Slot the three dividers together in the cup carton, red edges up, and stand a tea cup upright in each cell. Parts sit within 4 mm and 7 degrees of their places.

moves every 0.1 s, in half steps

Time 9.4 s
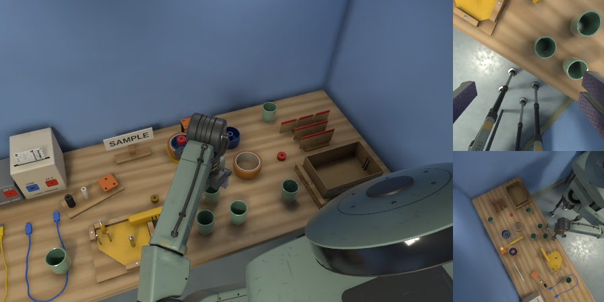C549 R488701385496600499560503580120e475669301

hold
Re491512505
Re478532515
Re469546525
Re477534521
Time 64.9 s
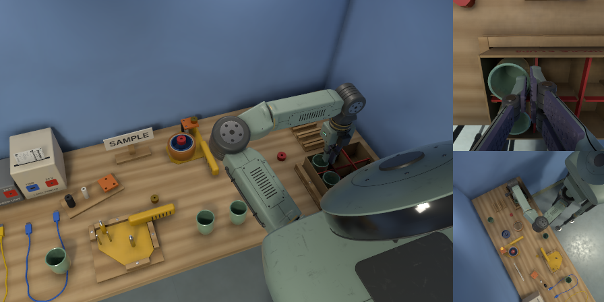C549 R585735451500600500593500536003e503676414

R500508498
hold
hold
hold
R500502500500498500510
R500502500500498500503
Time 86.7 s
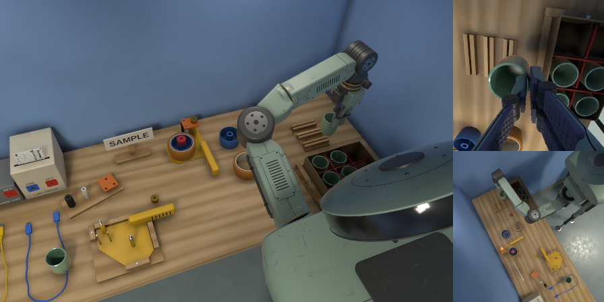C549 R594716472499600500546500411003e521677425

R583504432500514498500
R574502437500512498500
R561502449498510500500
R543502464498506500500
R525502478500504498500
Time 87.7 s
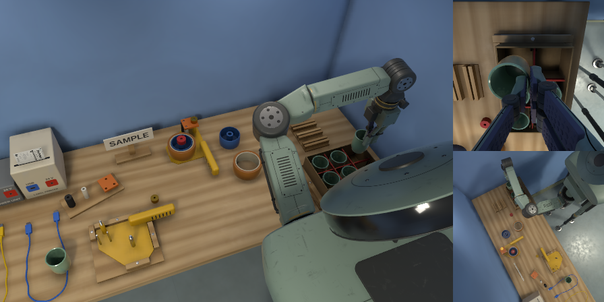C549 R614717456501600500536500407003e530675428

R500538500
R500554500
R500562500
R500562500
R500554500
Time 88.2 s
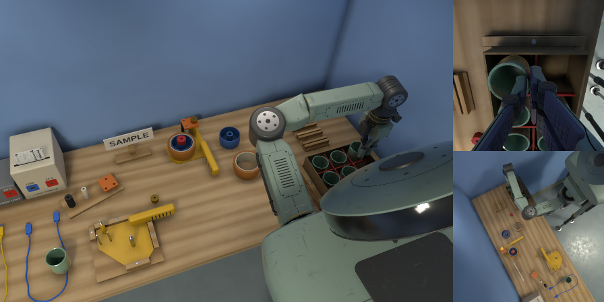C549 R614732456500600500536500407003e528682429

R500536500
R500520500
hold
hold
hold
R500500502500500500510
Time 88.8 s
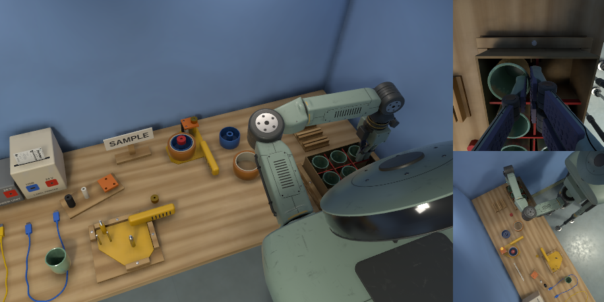C549 R614736456500600500536500407003e528684430

R500502500500500502503
R500490500
R500470500500500500500
R483458492500502500512
R451460479500504500500e455490480
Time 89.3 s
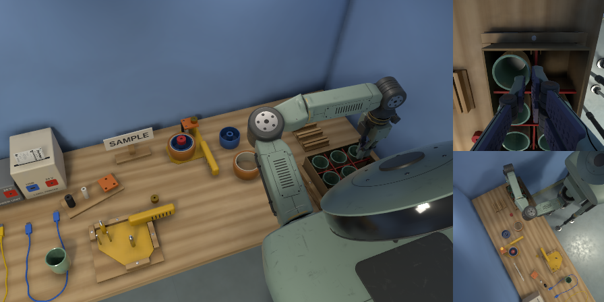C549 R611730455500600500535500406009e527682429

R423470466500504500500
R408488460498506500500
R401498457498506500500
R399502456498506500500
R399502456500508500500
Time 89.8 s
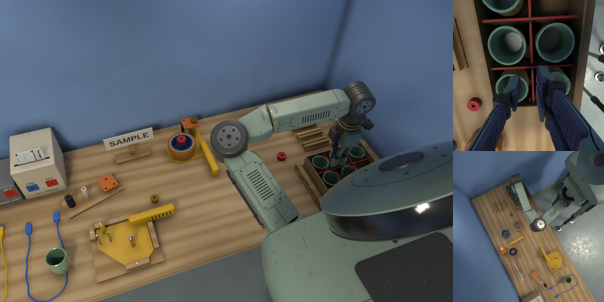C549 R586727444501600501530500405020e504683417

R397500456500508500500e414492419
R397500456498506502500e417488411
R401500455498506502500e425508414
R399502458498506500500e429504401
R397502456498506500500e434498388
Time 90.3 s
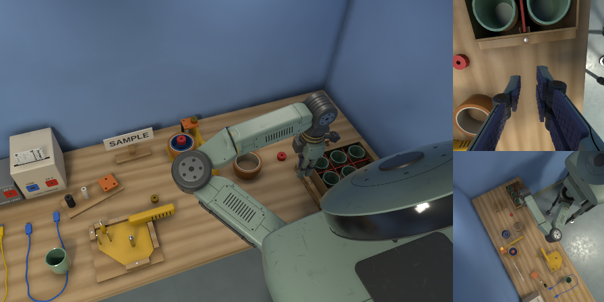C549 R558727432500600501524501403020e481683393

R397500454498508500500e443502385
R401500455498508500500e455496379
R399500458498506502500e462498376
R397500456498506502500e473492368
R399502458498508500500e484498375
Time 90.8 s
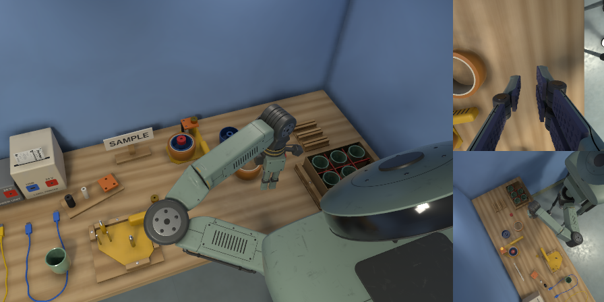C549 R530727419500600500518500402020e469683358

R401500457500508500500e497496377
R397500456500506502500e504502382
R399500458500506502500e515492391
R399500458498506500500e518496400
R401500457498506500500e526490410
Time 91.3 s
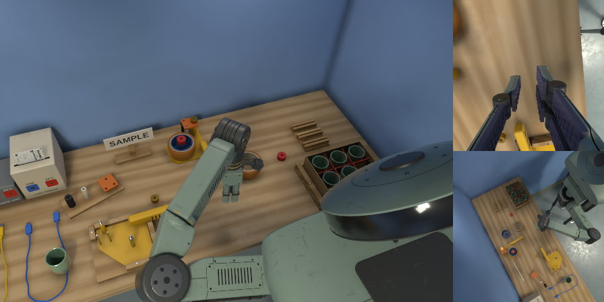C549 R503727407501600500511500401020e471683326

R401500457500506502500e525500422
R401500459500506502500e521510432
R401500459500508502500e526496442
R401500457498508502500e525492450
R399500456498506502500
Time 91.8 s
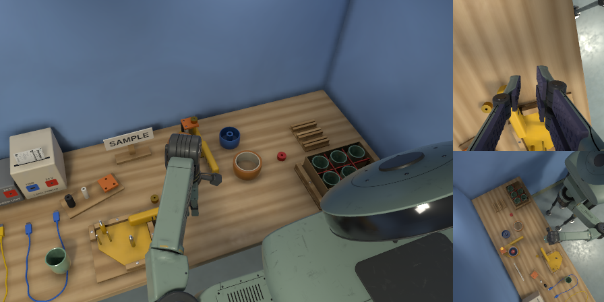C549 R475727395500600500505500400020e478683308

R399500458500506500500e518498467
R397502458500506502500e519486475
R401500459500506502500e512492484
R399500458500508502500e503508492
R397500458498508502500
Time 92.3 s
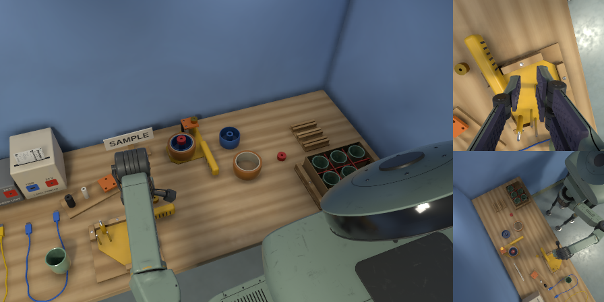C549 R448727383501600500498500400020e481683301

R401500457498506502500
R401500459500506502500
R397502458500506502500
R397502460500508502500
R399500460498508502500
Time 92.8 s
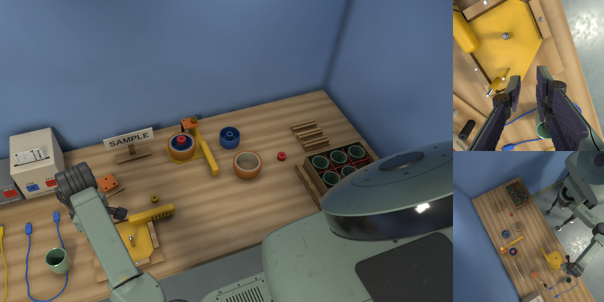C549 R420727371501600501492501400020e479686304

R402500461498506502500
R400502462500506502500
R398506462500506502500
R410514466498506502500
R430530476498506502500
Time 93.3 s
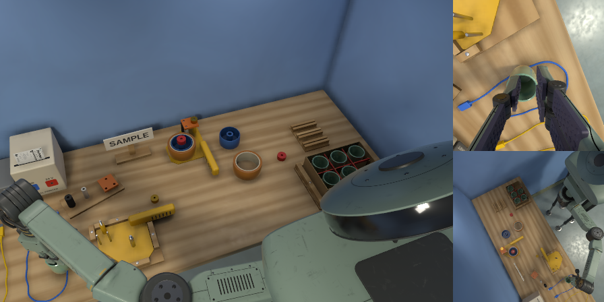C549 R395730360501600500487500401020e473687317

R451534485
R473528494498504502500
R488514502
R497506505
R500502502500500502500
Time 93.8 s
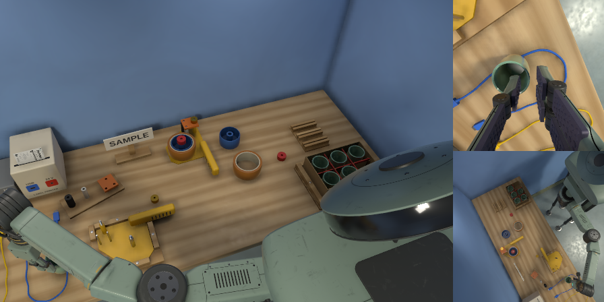C549 R390735358500600500484500401020e470690322

hold
hold
R498516502
R498530502500500500480
R498524500
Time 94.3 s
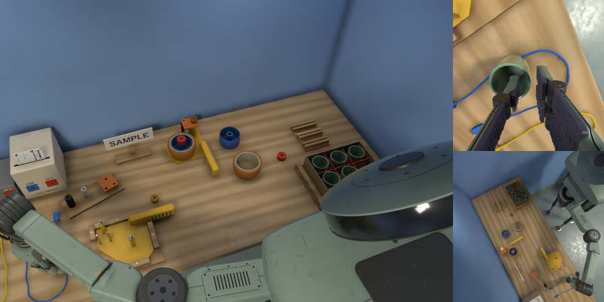C549 R389739358500600500484500401019e470692321

R500510500
R500502500
hold
hold
hold
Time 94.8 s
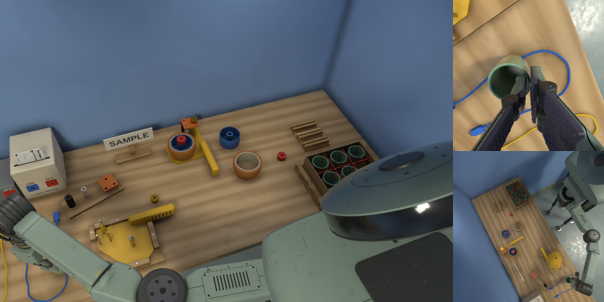C549 R389739358500600500484500401004e470692321

hold
R500482500
R500458500
R500430500
R502410502
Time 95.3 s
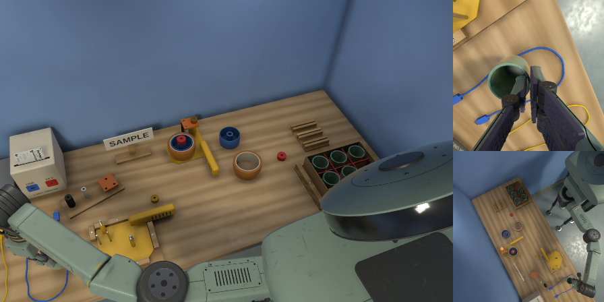C549 R389728358500600500484500401004e471688323

R515402506500502500500
R532412512500504500500
R560448524500508500500
R588478534500512498500
R600498534502514498500
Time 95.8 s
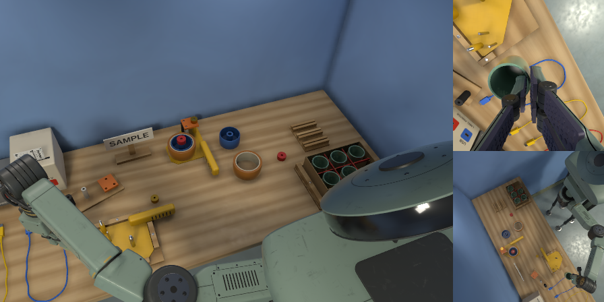C549 R405713364499600499477499403004e475679317

R602502536502514498500
R602504538502512498500
R600504538502512498500
R602504538501514496500
R602502538499514496500
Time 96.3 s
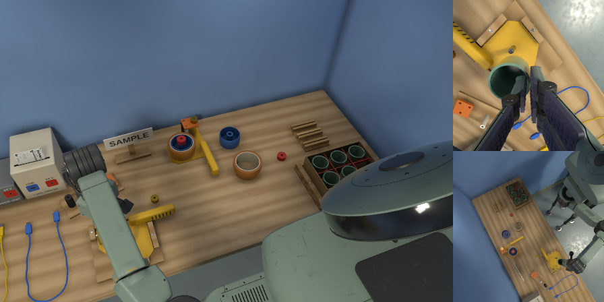C549 R432713374499600500465500406004e481679304

R603502540500514498500
R603502540502514498500
R602502538502514498500
R600502538502514498500
R600502538500514498500e501488506
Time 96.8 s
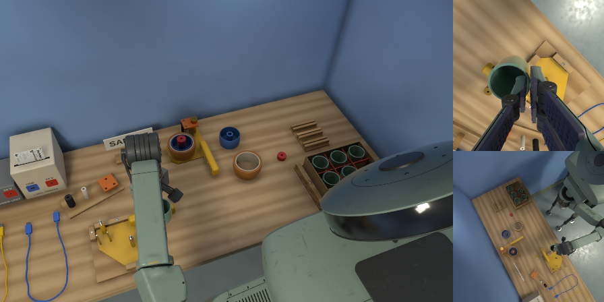C549 R460714385499600500453499412004e483679301

R601502540500514498500e499484510
R601502540502512498500e496486517
R601502540502512498500e493486523
R602502538502514498500e490484530
R603502540502514498500e489480536
